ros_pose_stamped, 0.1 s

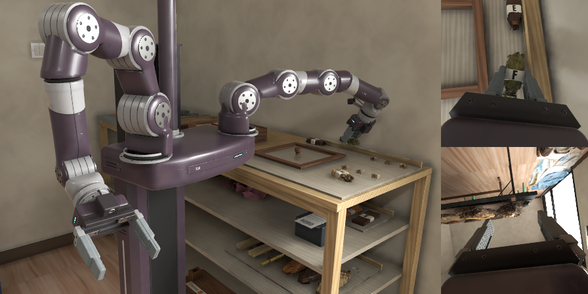R 295 -429 923, 86 -12 -50, 13 99 -2, 94. L 205 765 914, -52 26 -81, 44 90 0, 39. Base. Camera 799 -792 1277, -62 75 -25, 77 64 1
right_pose: {position: {x: 0.2947, y: -0.4295, z: 0.9227}, orientation: {x: 0.052, y: 0.864, z: -0.041, w: 0.500}}
right_gripper: {position: 0.0940}
left_pose: {position: {x: 0.2053, y: 0.7648, z: 0.9143}, orientation: {x: -0.217, y: -0.927, z: -0.068, w: 0.298}}
left_gripper: {position: 0.0391}
base: {forward: 0.0000, left: 0.0000, turn_left: 0.000}

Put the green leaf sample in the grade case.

right_pose: {position: {x: 0.2946, y: -0.4295, z: 0.9227}, orientation: {x: 0.052, y: 0.864, z: -0.040, w: 0.499}}
left_pose: {position: {x: 0.2045, y: 0.7637, z: 0.9563}, orientation: {x: -0.214, y: -0.928, z: -0.067, w: 0.299}}
left_gripper: {position: 0.0311}
